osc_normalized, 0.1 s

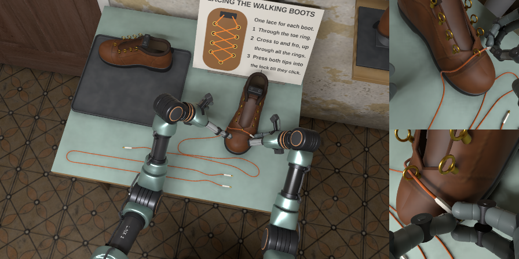R 672 -29 813, 10 59 -80, 62 -67 -41, 0, tips 0 -7 129, 12 6 130, -12 4 129. L 665 107 898, 37 -56 -74, -66 -72 21, 124, tips 0 71 146, 12 -69 147, -12 -69 147. Base. Camera 146 15 2144, 34 11 -93, 34 -94 1

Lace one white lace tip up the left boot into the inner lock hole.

[-0.001, -0.012, 0.010, 0.000, 0.000, 0.000, 1.00, 0.000, 0.000, 0.000, 0.000, 0.000, 0.000, 0.000, 0.000, 0.000, 0.004, -0.008, 0.007, 0.018, -0.053, -0.050, -0.66, 0.000, -0.013, 0.000, 0.000, 0.020, 0.000, 0.000, 0.017, 0.000, 0.000, 0.000, 0.000]
